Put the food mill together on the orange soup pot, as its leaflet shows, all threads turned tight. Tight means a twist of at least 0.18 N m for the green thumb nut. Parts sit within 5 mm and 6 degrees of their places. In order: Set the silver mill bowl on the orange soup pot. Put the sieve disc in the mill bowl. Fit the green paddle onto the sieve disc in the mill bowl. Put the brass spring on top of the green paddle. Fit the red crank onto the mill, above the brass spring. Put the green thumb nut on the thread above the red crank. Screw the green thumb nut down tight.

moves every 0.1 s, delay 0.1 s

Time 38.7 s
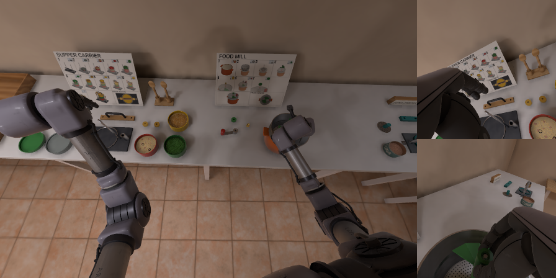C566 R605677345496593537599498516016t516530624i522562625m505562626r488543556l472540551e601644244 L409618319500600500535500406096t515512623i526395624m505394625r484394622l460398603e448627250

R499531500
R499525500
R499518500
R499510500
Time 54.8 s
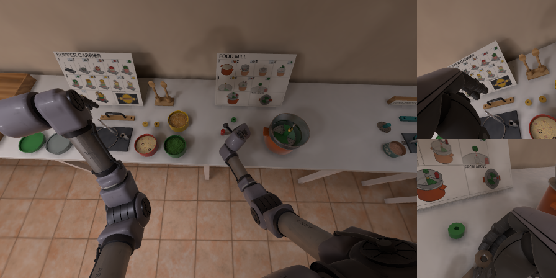C566 R542715358477591535584500555021t515528624i522564625m505565625r489540565l473538558e551649252 L409618319500600500535500406096t515512623i526395624m505394625r484394622l460398603e448627250

Ri499492498m500492497r500500497l500500498
R500494500r500500497l500500498
R500485500t502515496r500500497l500500498
R505475499
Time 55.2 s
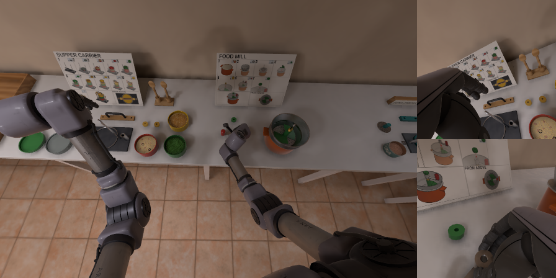C566 R542713358477591535584500555021t514528624i522563625m505564625r489540561l473538555e551650251 L409618319500600500535500406096t515512623i526395624m505394625r484394622l460398603e448627250

R513465498r500501497l500501498
R523459495500502500500
R532457494500504500500
R537458492500504500500r500501498l500501498
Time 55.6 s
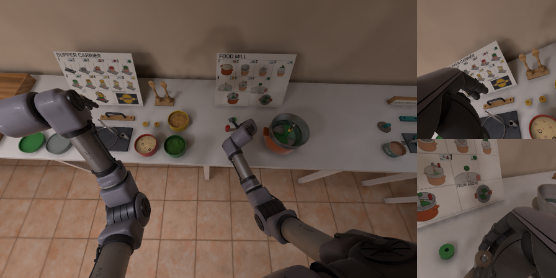C566 R549698357477591536585500553021t515528624i522563625m505564625r488541558l473538553e554651247 L409618319500600500535500406096t515512623i526395624m505394625r484394622l460398603e448627250

R540460492500505500500
R542461491500505500500
R543463491500505499500
R544466490500505499500
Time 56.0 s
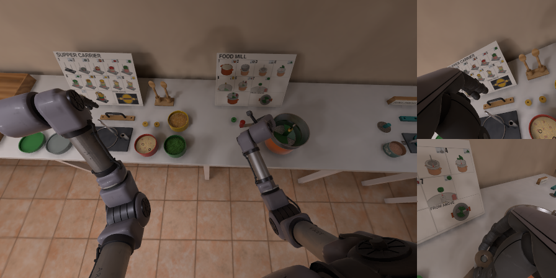C566 R566682353480590537588500547021t515528624i522563625m505564625r488542556l472539551e567653244 L409618319500600500535500406096t515512623i526395624m505394625r484394622l460398603e448627250

R547466490500505500500
R548469490499505500500
R549472490499506500500
R549478490500505500500
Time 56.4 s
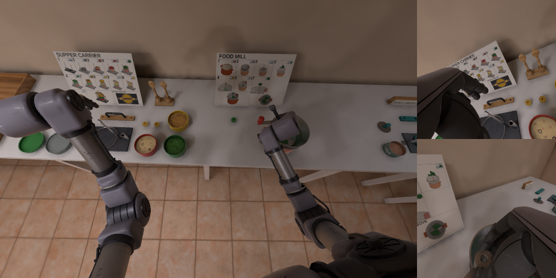C566 R585668349483591538591500541021t515528624i522563625m505564625r488542556l472539551e587650244 L409618319500600500535500406096t515512623i526395624m505394625r484394622l460398603e448627250

R545487491500504500500
R537495492
R525502495
R514504497
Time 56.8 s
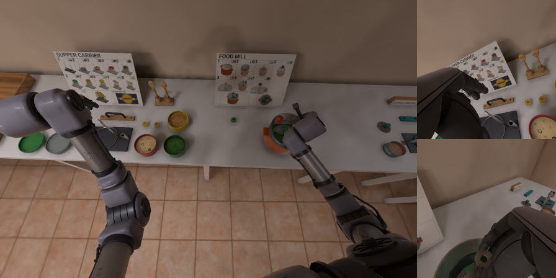C566 R603663345485591539593500536021t515528624i522563625m505564625r488542556l472539551e614638242 L409618319500600500535500406096t515512623i526395624m505394625r484394622l460398603e448627250

R506503498
hold
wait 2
R500501501500500501500
R501503501501500503500
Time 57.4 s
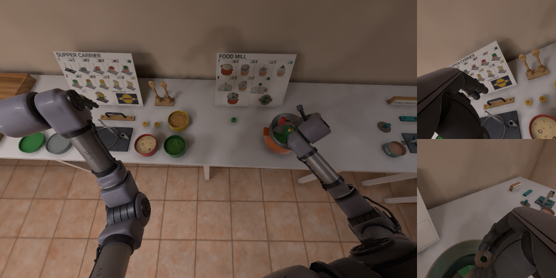C566 R605665345485591539593500536021t515528624i522563625m505564625r488542556l472539551e619634241 L409618319500600500535500406096t515512623i526395624m505394625r484394622l460398603e448627250

R502505501502500504500
R502506500502500503500
R500506500
R499505501t503515496m500493498r500501500l500501500
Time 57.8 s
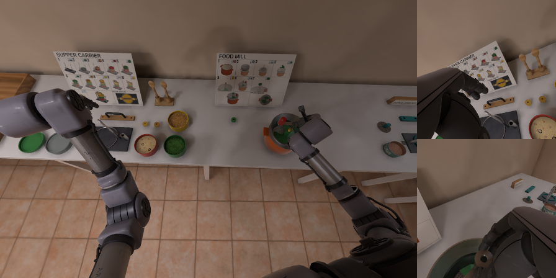C566 R605666345481589541593503536021t515528624i522563625m505564625r488542556l472539551e622632240 L409618319500600500535500406096t515512623i526395624m505394625r484394622l460398603e448627250

R500506501
R500506500
R500505500
R500502500
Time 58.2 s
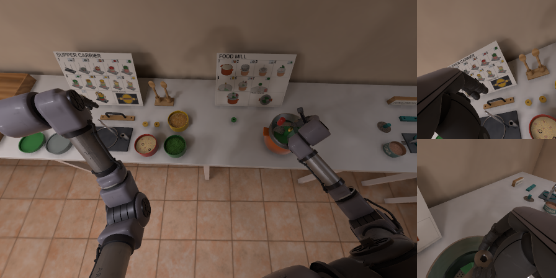C566 R605669345481589541593503536021t516528624i522564625m505564625r488543556l472540551e620634239 L409618319500600500535500406096t515512623i526395624m505394625r484394622l460398603e448627250

hold
hold
hold
R500509500
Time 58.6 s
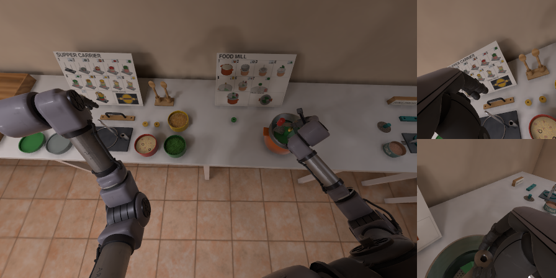C566 R605670345481589541593503537021t516528624i522564625m505564625r488543556l472540551e619634239 L409618319500600500535500406096t515512623i526395624m505394625r484394622l460398603e448627250

R500517500
R499519500
R500516500
R500509500
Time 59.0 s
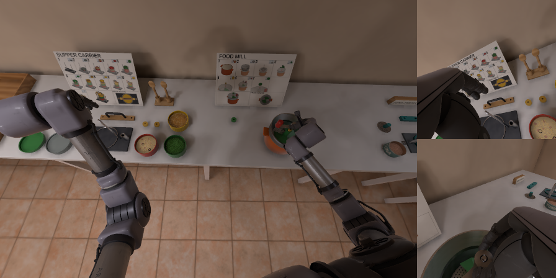C566 R605675345480589541593504536021t516528624i522564625m505564625r488543556l472540551e616637238 L409618319500600500535500406096t515512623i526395624m505394625r484394622l460398603e448627250

hold
hold
hold
Rt501507498i500496499m500497499
R500498500t500499500i500501500m500500501
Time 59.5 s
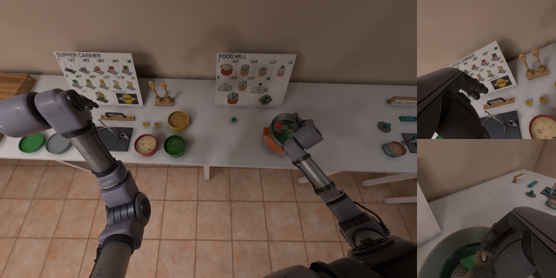C566 R605677345481589541593503537021t516528624i522564625m505564625r488543556l472540551e615638237 L409618319500600500535500406096t515512623i526395624m505394625r484394622l460398603e448627250

R500497500m500501500
R500495500i500501500
R502490496t501500500i500501500m500501499
R503483493t500499500i500502500m500501500
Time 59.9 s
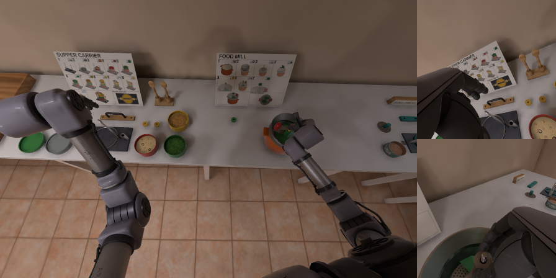C566 R605676345481589541593503537025t515526625i522565626m505566626r488543556l472540551e615638237 L409618319500600500535500406096t515512623i526395624m505394625r484394622l460398603e448627250

R500474494t500495500i501506500m500505500r500500501l500500501
R493468498499498499500t500493500i501509500m500508500r500498505l500499504
R482469506499493498500t500492500i501509500m500509500r500499505l500499504
R472477512498489496500r500499505l500499505
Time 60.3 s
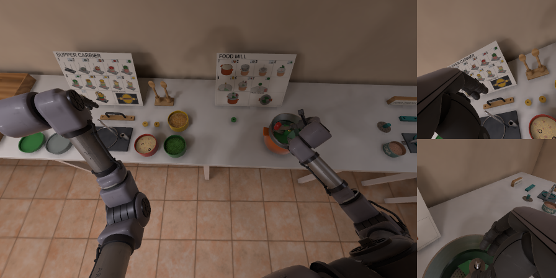C566 R605666343481589541593503537034t516522625i523571626m505570626r488542558l472540553e623632238 L409618319500600500535500406096t515512623i526395624m505394625r484394622l460398603e448627250

R466488516497486495500t499498500r500499505l500499504
R464495519497483495500r500499504l500499503
R465501520497482494500r500499503l500499502
R467504519498483494500
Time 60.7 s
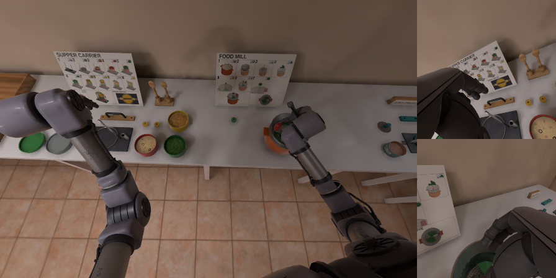C566 R592660349479592534583499555044t515517625i523576626m505576626r489541564l473538558e609640245 L409618319500600500535500406096t515512623i526395624m505394625r484394622l460398603e448627250

R466507519498483494500
R467509519497482494500
R467512519497482494500
R468514519497482494500
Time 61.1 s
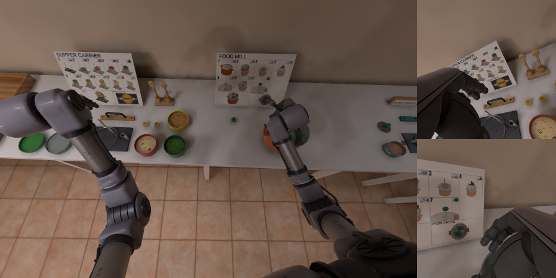C566 R577663357480595524567495574044t515517625i523576626m505576626r489540566l473538559e591647252 L409618319500600500535500406096t515512623i526395624m505394625r484394622l460398603e448627250

R469515518498482494500
R469516518498482494500
R470518517497483494500
R470520517497483494500
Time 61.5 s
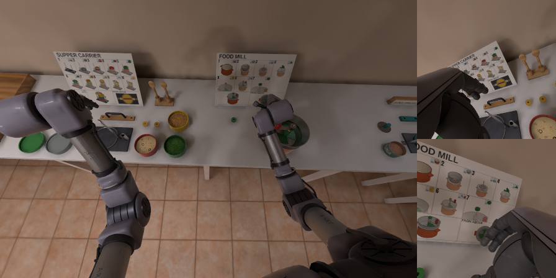C566 R564669364483597516544493589044t515517625i523576626m505576626r489540566l473538559e577648258 L409618319500600500535500406096t515512623i526395624m505394625r484394622l460398603e448627250

R473522517498483494500
R474524516498482494500
R474526515497482494500
R476527513497483495500
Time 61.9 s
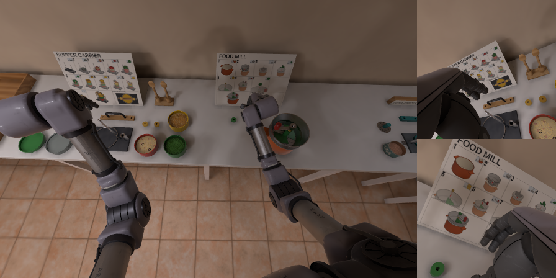C566 R552679371490599508519494598044t515517625i523576626m505576626r489540566l473538559e566646264 L409618319500600500535500406096t515512623i526395624m505394625r484394622l460398603e448627250

R478531512497483494500
R481533511498483495500
R485534509499486496500
R490535507499490497500
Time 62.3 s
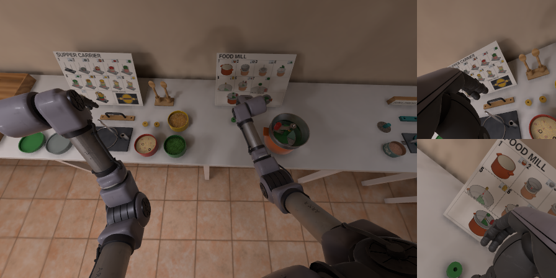C566 R543691376497600501494498600044t515517625i523576626m505576626r489540566l473538559e559642271 L409618319500600500535500406096t515512623i526395624m505394625r484394622l460398603e448627250

R495528503499495498500
R498519501500498499500
R499510500
hold
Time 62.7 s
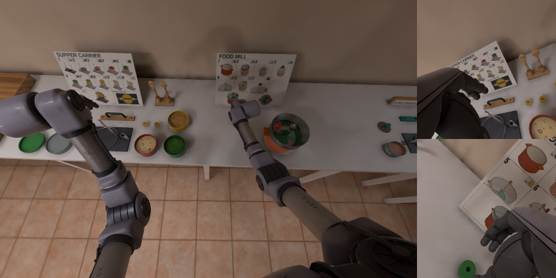C566 R540703378500600500484500599044t515517625i523576626m505576626r489540566l473538559e555638276 L409618319500600500535500406096t515512623i526395624m505394625r484394622l460398603e448627250

hold
R501500500
hold
hold
R500508500t500501500i500499500m500499500
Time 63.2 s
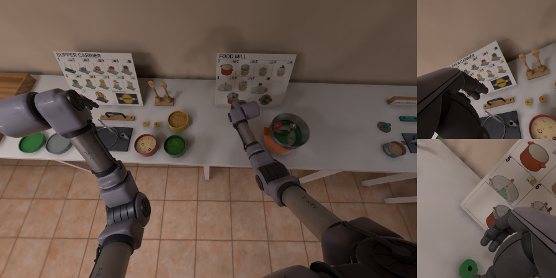C566 R540704378500600500484500599044t515517625i523576626m505576626r489540566l473538559e555638276 L409618319500600500535500406096t515512623i526395624m505394625r484394622l460398603e448627250

R500516499
R500522499
R501524499
R501521500
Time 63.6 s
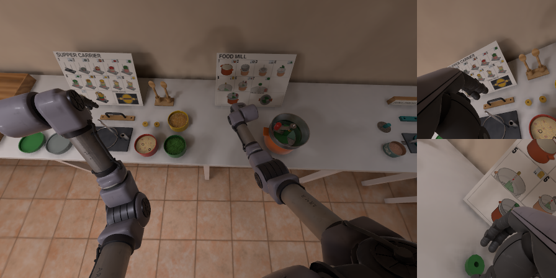C566 R540711378500600500484500599042t515518625i523576626m505575626r489540566l473538559e554637278 L409618319500600500535500406096t515512623i526395624m505394625r484394622l460398603e448627250

R500515500
R499508500
hold
hold
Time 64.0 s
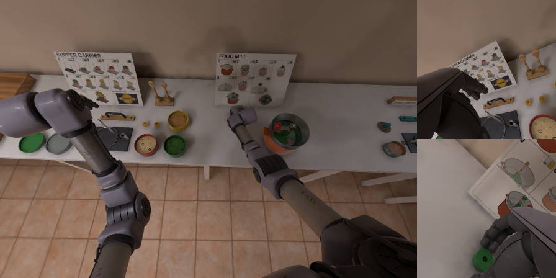C566 R540717378500600500484500599042t515518625i523575626m505575626r489540566l473538559e552634281 L409618319500600500535500406096t515512623i526395624m505394625r484394622l460398603e448627250

hold
Rt500504500i500496500m500496500
Rt500506500i499494500m500494500
Ri499494500m500494500
Rt500505500i499494500m500494500
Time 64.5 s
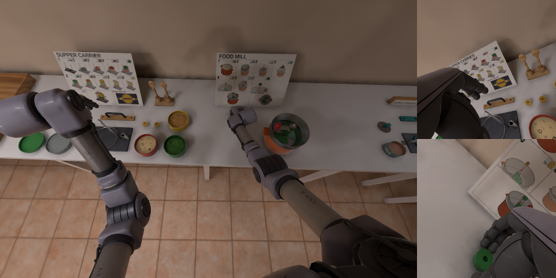C566 R540716378500600500484500599036t515521625i523572626m505572626r489540566l473538559e552634281 L409618319500600500535500406096t515512623i526395624m505394625r484394622l460398603e448627250

Rt500505500i499494500m500494500
Rt500505500i499494500m500494500
Rt500503499i500498499m500498499
Rt501508498i500497499m500498498r500500499
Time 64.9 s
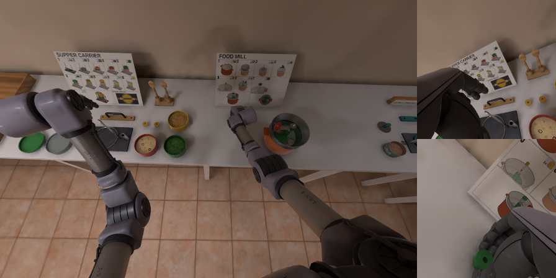C566 R540716378500600500484500599027t515524625i522566626m505566626r489540566l473538559e552634281 L409618319500600500535500406096t515512623i526395624m505394625r484394622l460398603e448627250

Rt501512497i500495499m500496498r500500497l500500497
Rt501514497i499494498m500495498
Rt501512497i499493498m500494498r500500497
Rt501513497i499492498m500493498r500500497l500500498
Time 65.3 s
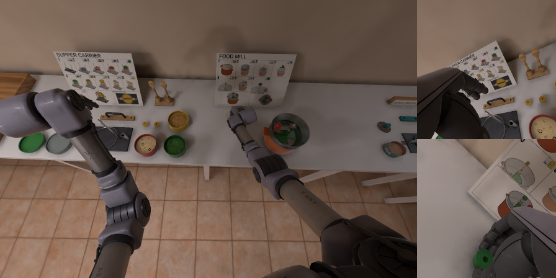C566 R540716378500600500484500599025t515526624i522566626m505566625r489540563l473538557e552634281 L409618319500600500535500406096t515512623i526395624m505394625r484394622l460398603e448627250

R500495500l500500498
R500487500r500500497l500500498
R501479500500499500500
R501473500500496500500m500494498r500501497l500501498
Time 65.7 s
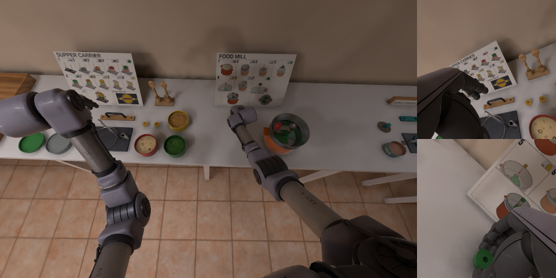C566 R540714378500600500484500599025t515526624i522566626m505566626r489540560l473538554e553635280 L409618319500600500535500406096t515512623i526395624m505394625r484394622l460398603e448627250

R501470500500492500500
R500472500499488500500
R500473498499485500500r500501499l500501498
R501474495500483500500
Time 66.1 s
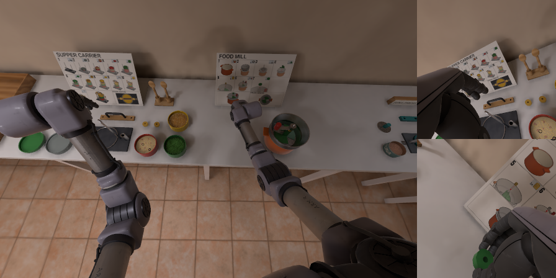C566 R541702378500600500474500596025t515526625i522566626m505566626r488541557l473539553e557639276 L409618319500600500535500406096t515512623i526395624m505394625r484394622l460398603e448627250

R502475491500482501500
R503476489500482501500r500501499l500501500
R503478490499484500500
R502480491499486500500
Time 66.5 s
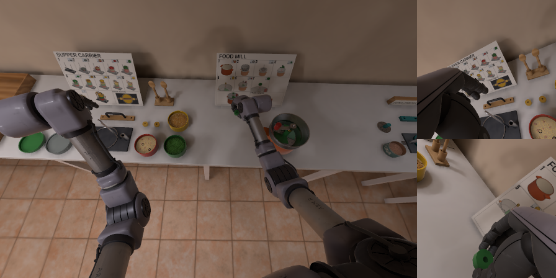C566 R541691375500600501450499587025t515526625i522566626m505566626r488542556l472540551e564640274 L409618319500600500535500406096t515512623i526395624m505394625r484394622l460398603e448627250

R501482494500490500500
R502485495500494500500
R501489497499497500500
hold
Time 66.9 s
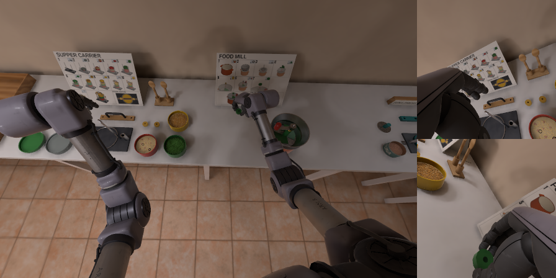C566 R542684371501600501437500578025t515526625i522566626m505566626r488543556l472540551e568641274 L409618319500600500535500406096t515512623i526395624m505394625r484394622l460398603e448627250

hold
hold
hold
R500498500 L500498500
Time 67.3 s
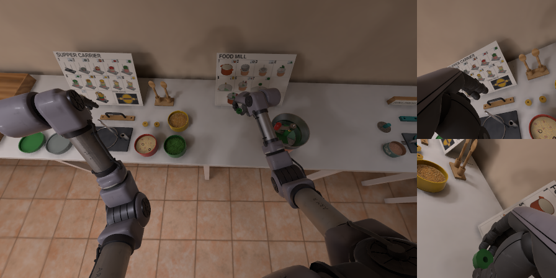C566 R542683371500600500437500577025t515526625i522566626m505566626r488543556l472540551e569640274 L409618319500600500535500406096t515512623i526395624m505394625r484394622l460398603e448627250

R500491500e501491500 L500491500e500491500
R500482500e501482500 L500482500e500482500
R500476501e501477500 L500476501e500477500
R500477500e501478500 L500477500e500477501
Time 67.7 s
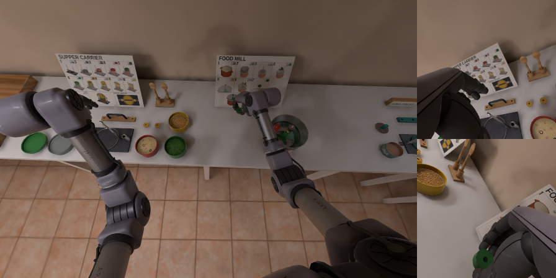C566 R541679372500600500437500578025t515526625i522566626m505566626r488543556l472540551e567638275 L407614320500600500535500406096t515512623i526395624m505394625r484394622l460398603e446624251

R500480499e501479500 L500480500e500480499
R500486500e501483500 L500486500e500485498
R500495500
hold
